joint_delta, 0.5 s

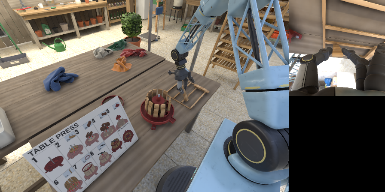R joints 41 43 4 108 -22 45 66, 476 -397 89, -31 -4 -95, 8 -100 1, 25, tips 0 -26 176, 30 121 160, 0 23 178, -30 119 162. Torso joints 553. Camera 219 372 744, 46 -55 -70, -76 -65 2

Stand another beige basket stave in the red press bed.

R528444500547498507474496t500502499i500500500m500498500r500499501
